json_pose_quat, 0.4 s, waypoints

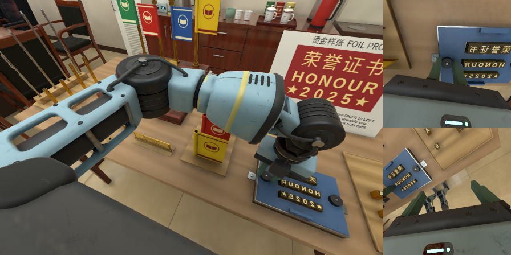R 367 -366 182, 1 0 -100, -32 -95 0, 110. L 451 -98 40, 0 0 -100, -21 -98 0, 27. Base. Head 23 49. Camera 208 30 438, 61 26 -75, 39 -92 0
{"right": {"position": [0.367, -0.366, 0.182], "rotation": [0.001, 0.987, -0.160, 0.004], "gripper": 0.110}, "left": {"position": [0.451, -0.098, 0.040], "rotation": [0.000, 0.995, -0.103, -0.002], "gripper": 0.027}, "base": [0.000, 0.000, 0.000], "head": [0.398, 0.849]}

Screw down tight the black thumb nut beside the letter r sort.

{"left": {"position": [0.451, -0.098, 0.039], "rotation": [0.000, 0.985, -0.173, -0.002], "gripper": 0.016}}
